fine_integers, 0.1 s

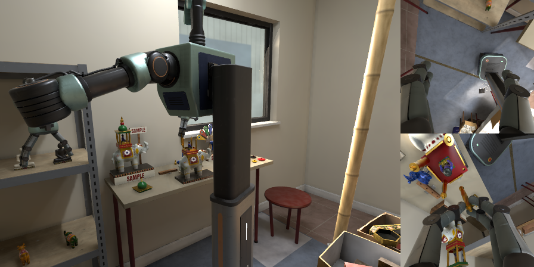R 410 -288 307, 7 31 -95, -65 73 19, 2, tips 0 -11 145, 12 11 148, -12 5 145. L 406 448 339, 1 -1 -100, 0 -100 1, 126, tips 0 75 145, 12 -74 147, -12 -74 147. Base. Camera -504 743 550, 59 -79 -17, -81 -59 -2
40967,-28803,30686,-10094,27622,4048,161,0,-1069,14516,1151,1077,14759,-1151,526,14517,40596,44838,33865,31355,27,115,12610,0,7511,14546,1152,-7405,14655,-1152,-7405,14655,0,0,0

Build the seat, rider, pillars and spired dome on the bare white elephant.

38059,-29494,30343,-12789,26687,4784,0,0,-598,14322,1151,384,14513,-1152,491,14513,40571,44830,33881,31358,27,119,12610,0,7512,14545,1151,-7406,14655,-1152,-7406,14655,1,17,2
